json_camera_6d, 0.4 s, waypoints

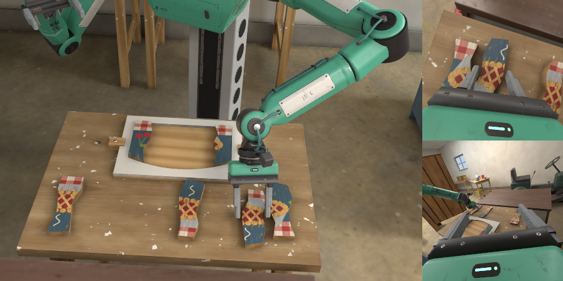R -387 -309 1425, 49 64 -60, -87 33 -36, 110. L 97 168 1324, 1 99 16, -100 2 -8, 60. Camera 1016, 4 -76 -65
{"right": {"position": [-0.387, -0.309, 1.425], "rotation": [0.035, -0.698, -0.715, -0.872, 0.329, -0.363], "gripper": 0.110}, "left": {"position": [0.097, 0.168, 1.324], "rotation": [0.082, 0.156, -0.984, -0.997, 0.019, -0.080], "gripper": 0.060}}

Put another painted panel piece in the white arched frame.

{"right": {"position": [-0.387, -0.309, 1.425], "rotation": [0.035, -0.699, -0.715, -0.872, 0.329, -0.364], "gripper": 0.110}, "left": {"position": [0.097, 0.169, 1.324], "rotation": [0.082, 0.156, -0.984, -0.997, 0.018, -0.080], "gripper": 0.038}}
